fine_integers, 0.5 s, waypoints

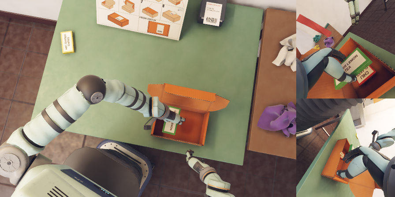R 347 -289 921, 45 0 -89, 1 100 0, 34, tips 13 16 104, 18 62 106, 4 63 105. L 432 -125 898, 0 0 -100, -32 95 0, 52, tips 12 -6 105, 17 -70 105, 3 -70 105. Base. Camera 265 -107 2160, 15 9 -98, 51 -86 0
34706,-28871,92131,69,26778,-42,3351,1273,1645,10446,1806,6213,10576,390,6298,10540,43185,-12503,89783,5076,-30992,-21,5175,1217,-565,10488,1737,-6958,10550,303,-7040,10517,0,0,0

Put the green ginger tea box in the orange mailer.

34705,-28957,92107,65,26780,-50,3283,1288,1635,10448,1810,6219,10574,393,6304,10536,43199,-12532,82779,5144,-30960,30,3608,1415,-4179,9686,1737,-4658,10050,324,-5633,10219,2,25,-3
